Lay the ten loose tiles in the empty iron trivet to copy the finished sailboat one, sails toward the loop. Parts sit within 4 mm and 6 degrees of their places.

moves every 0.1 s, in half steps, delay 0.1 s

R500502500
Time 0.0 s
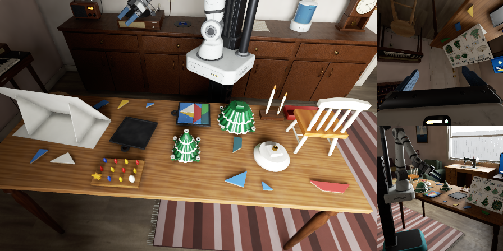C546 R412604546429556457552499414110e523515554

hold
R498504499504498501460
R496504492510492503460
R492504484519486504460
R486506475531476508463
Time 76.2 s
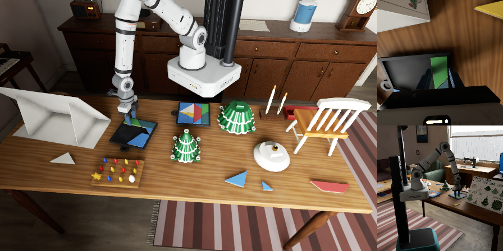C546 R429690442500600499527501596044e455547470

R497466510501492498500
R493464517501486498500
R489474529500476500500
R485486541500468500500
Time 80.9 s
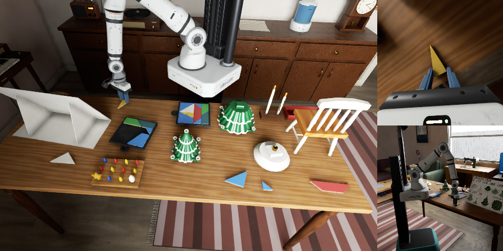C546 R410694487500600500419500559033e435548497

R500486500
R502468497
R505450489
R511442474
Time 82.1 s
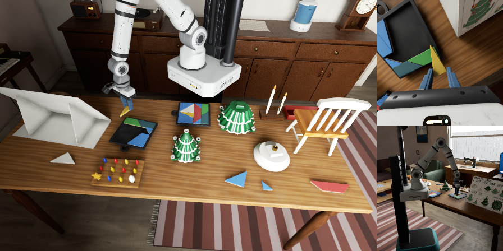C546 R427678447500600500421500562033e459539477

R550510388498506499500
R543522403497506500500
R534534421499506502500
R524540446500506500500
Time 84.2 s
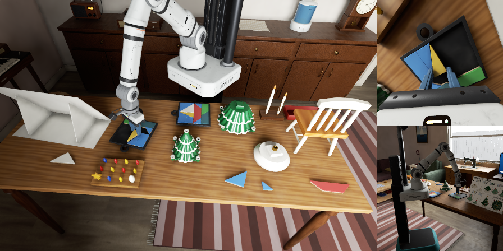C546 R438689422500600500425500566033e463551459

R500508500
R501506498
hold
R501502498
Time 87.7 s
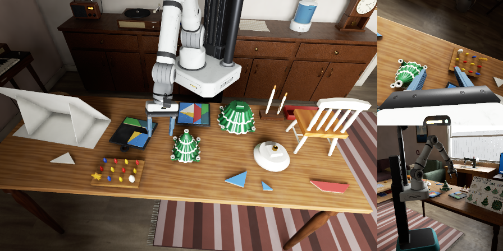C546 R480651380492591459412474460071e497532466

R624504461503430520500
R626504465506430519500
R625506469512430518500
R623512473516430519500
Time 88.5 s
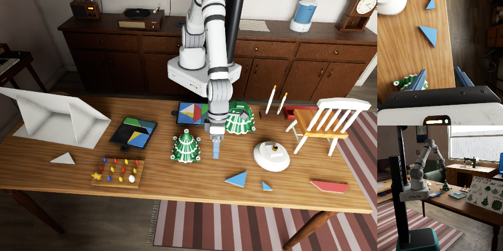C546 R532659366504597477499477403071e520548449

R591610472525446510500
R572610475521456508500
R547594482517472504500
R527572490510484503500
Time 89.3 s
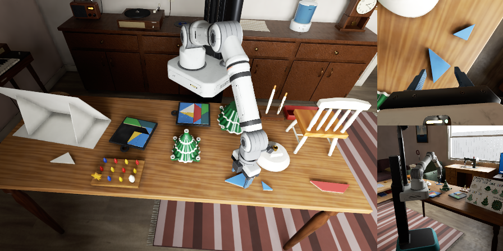C546 R553689359500600500541500409071e532579433

hold
hold
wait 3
R500504500
R502506501
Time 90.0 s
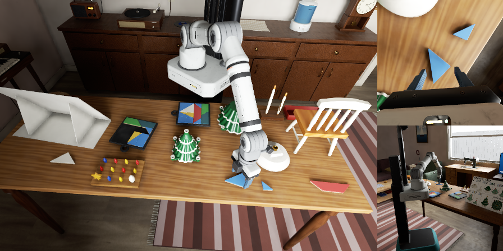C546 R553689359500600500541500409071e532579433

R504514501
R507520500
R506524499
R503520500
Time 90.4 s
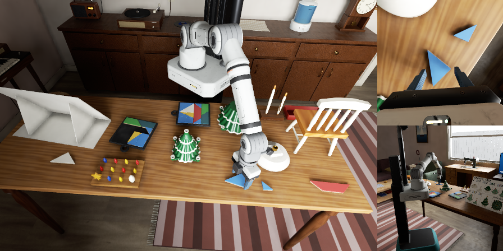C546 R554692359500600500541500409071e533582432

R502516501
R502510501
hold
hold
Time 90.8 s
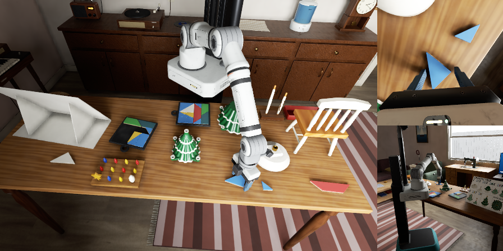C546 R554694359500600500541500409071e533583431

R500502500500500500473
hold
hold
hold
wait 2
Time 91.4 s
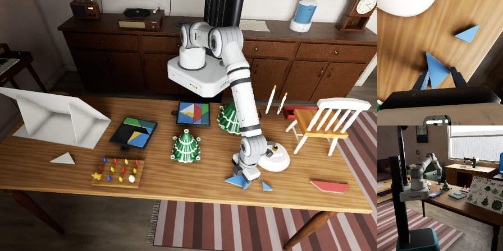C546 R554694359500600500541500409054e533583431

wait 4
R500496500
R500486500
R496464499
R488442499497502500500
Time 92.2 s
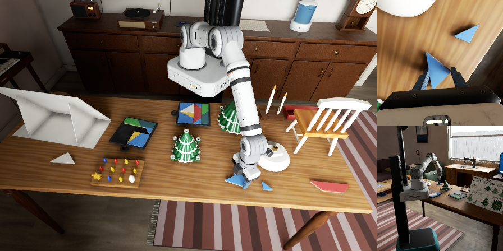C546 R554692359500600500541500409054e533580432

R473422500492508497500
R453416501488512496500
R427428502483518496500
R406450504481524496500
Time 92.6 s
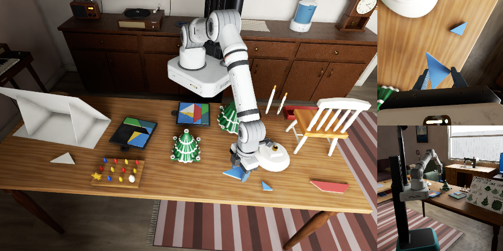C546 R547676359502600493535492406054e526564438

R387474507479530495500
R376488512479532495500
R372498517479534495500
R374500521478534496500
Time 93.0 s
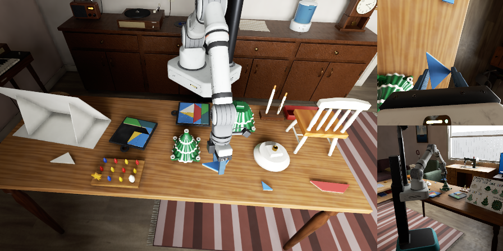C546 R522670361503597477513477404054e512552444

R375500526482534497500
R375500531487534498500
R376500536492534497500
R378500540497536498500
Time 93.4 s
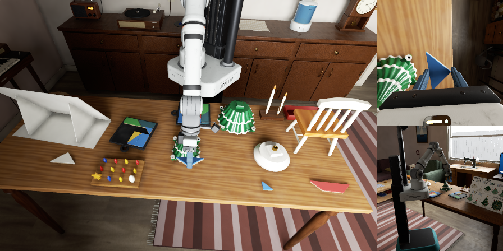C546 R495670367498594465488465407054e500547449

R379502546500536497500
R379502549501536496500
R380502554503536495500
R384502559506536495500
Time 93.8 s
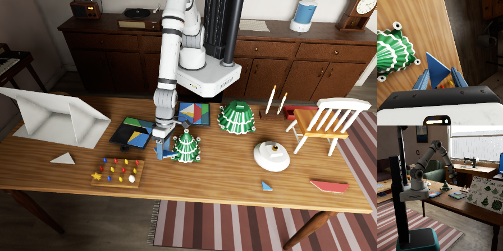C546 R469670377492594466462465414054e487544454

R387504564510536493500
R389502568516536492500
R392502572519538491500
R394504576520538490500
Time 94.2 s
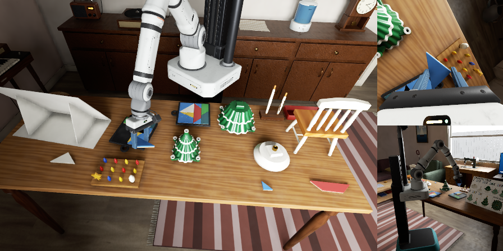C546 R445670391490597476439475425054e475544459

R400510578519536487500
R406518576519534487500
R422540567518530488500
R439558557514526490500
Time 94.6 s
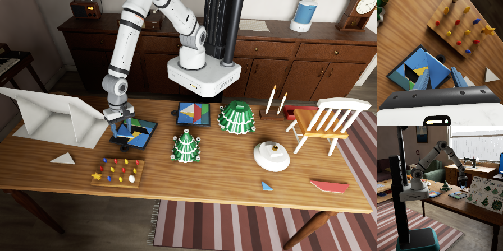C546 R425673407495600492420491441054e462548462

R459568540510518493500
R475564524508510496500
R490546510
R498526503
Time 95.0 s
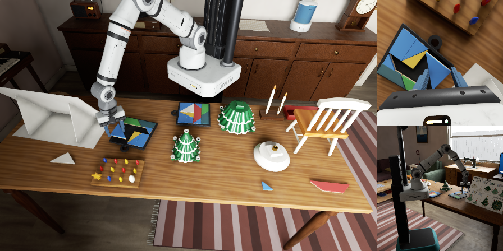C546 R417686415500600500413500451054e454557460

R502510501500500500500
hold
hold
hold
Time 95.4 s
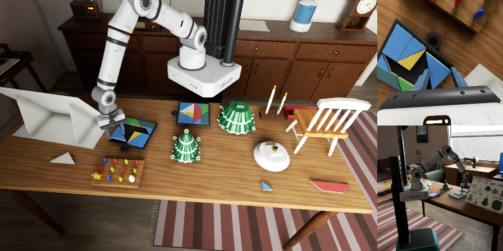C546 R417688415500600500413500451054e454558459

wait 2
R500502500
R500504500
R501504498
R501504498
R501506498500502500500
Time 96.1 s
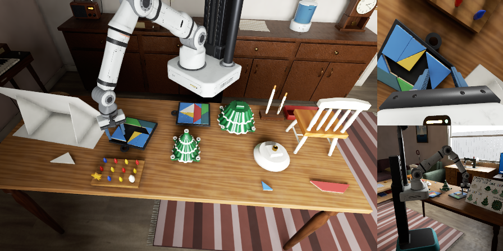C546 R417688415500600500413500451054e454558459

R500510500
R500510500
R500510500
R500510500
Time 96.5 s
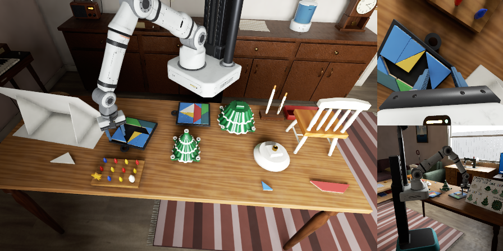C546 R417690414500600500413500451054e453559458

R498506499
R496504499
R496502499
R497504498
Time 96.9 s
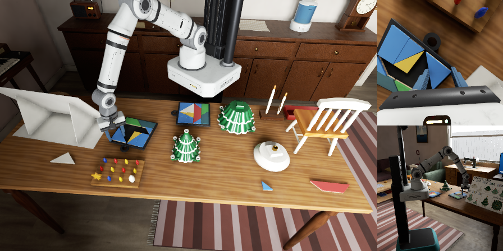C546 R416691414500600500413500451054e453560458

R497504498500500500500
R500500500
R500500503
hold
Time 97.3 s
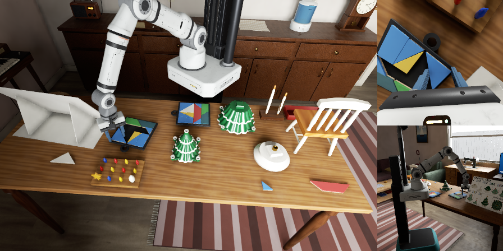C546 R416691414500600500413500451054e453560458

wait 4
R498502499
hold
R497502498
hold
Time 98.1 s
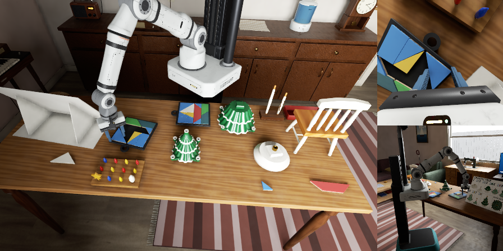C546 R416691414500600500413500451054e452560458

R497502500500500500510
R497502500500500500506
hold
hold
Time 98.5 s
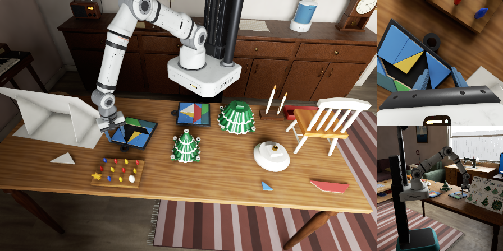C546 R416691414500600500413500451060e452561458

hold
hold
R502496501
R500486500
R502466497499498502500
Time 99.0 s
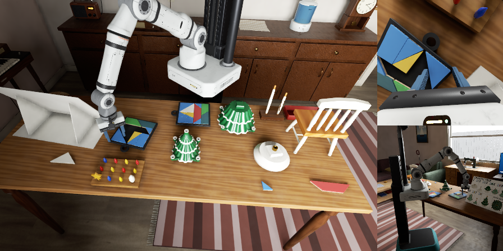C546 R416690414500600500413500451060e453560458

R504446491498496503511
R512424477494490505500
R522414459490484507500
R539424439487474511500
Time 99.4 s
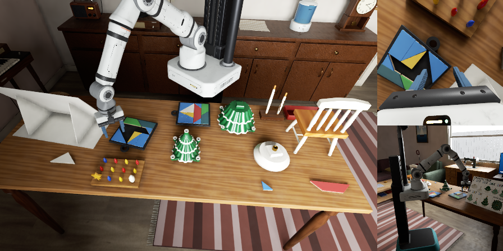C546 R418677410497600496416496447071e459550462

R553442422485464514500
R568466411482456514500
R583484412481454516500
R594496417481452516500
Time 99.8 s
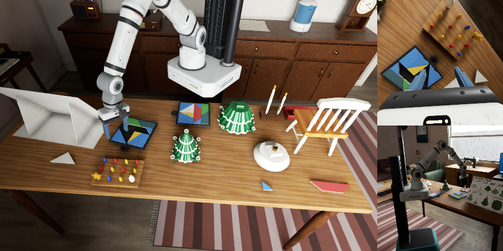C546 R430666394490598483434481427071e471545460

R604500424482452514500
R610500436486452512500
R614500447491452513500
R620502456495452511500
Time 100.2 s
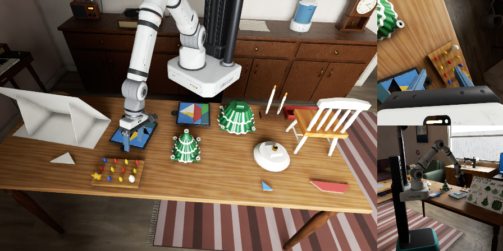C546 R452665378488594469466466412071e483543456

R623502463499452509500
R624502468504452508500
R626502472507452507500
R625502476511452505500
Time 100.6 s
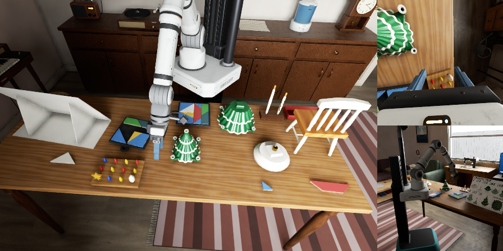C546 R478665371493594466502466406071e495544452

R626504479514452505500
R626504479519452504500
R626504479524452505500
R620504477525454506500
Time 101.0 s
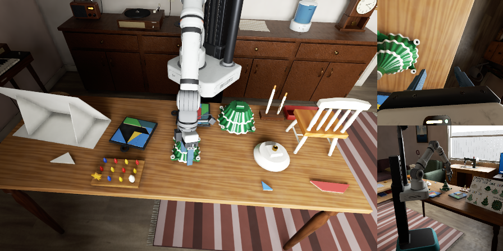C546 R505665366499597476536478409071e508548448

R611504476524456505500
R593504476522464504500
R572502478520472502500
R548502485514482500500
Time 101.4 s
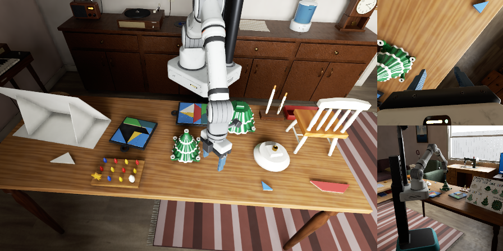C546 R527665361500600494562495422071e518559440

R529502491510488500500
R513502495
hold
hold
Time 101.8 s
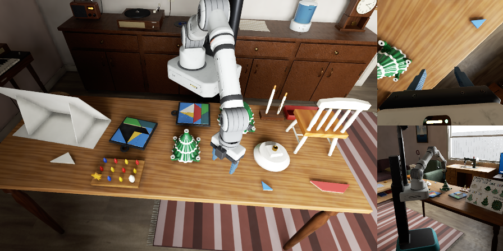C546 R533665359500600500568500427071e520562438

hold
B501500497
B503500490
B507500478
B510500462
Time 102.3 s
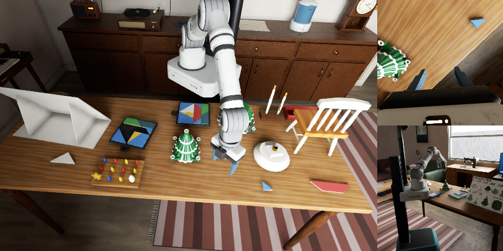C546 R531665358500600500567500426071e518562437

R496504499 B514499447
B516499434
R496502499 B519497421
B521497408
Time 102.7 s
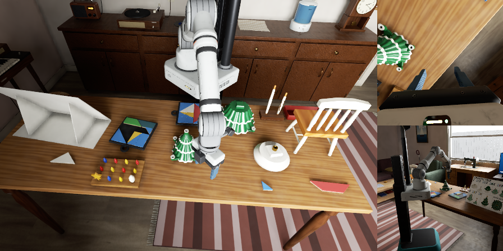C546 R507665353500600500559500419071e501562432

B523495401
R494502501 B524494395
B523493390
B521489390
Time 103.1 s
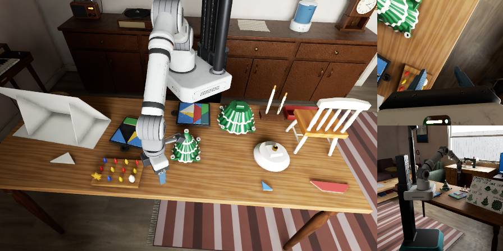C546 R460665350500600500541500409071e470562429

B518485390
B515480391
B513476392
R504500501 B511471392
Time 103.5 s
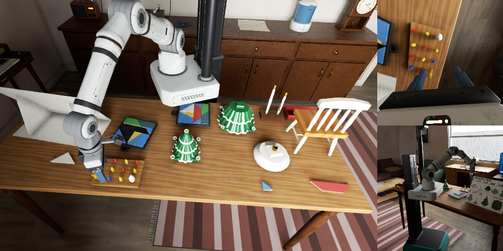C546 R415666354501600500521500402071e442562429

B509467396
B506463404
B504460413
B502457423
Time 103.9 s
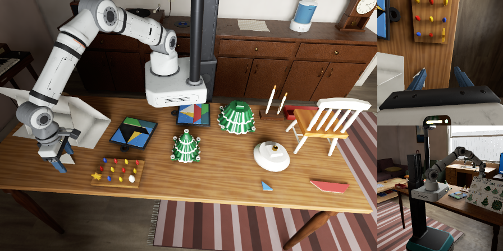C546 R383666364501600500505500400071e424562433

R513500495 B499454435
hold
R520498490 B499499513
B498496526
